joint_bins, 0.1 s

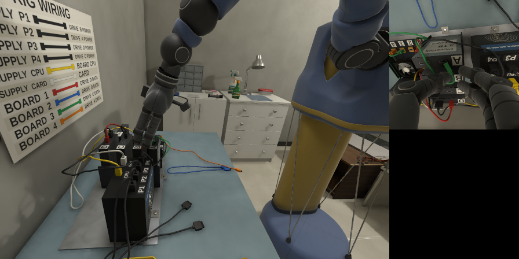R joints 145 35 114 104 9 14 125, 305 -1001 982, -7 -33 -94, 99 -14 -3, 14, tips 0 -19 177, 15 18 178, -15 18 178. Torso joints 685. Base. Camera 787 -902 1231, -91 9 -41, 7 100 7

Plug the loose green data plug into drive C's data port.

126 127 130 128 124 129 135 24 128 128 128 128 128 128 128 128 128 128 128 128 128
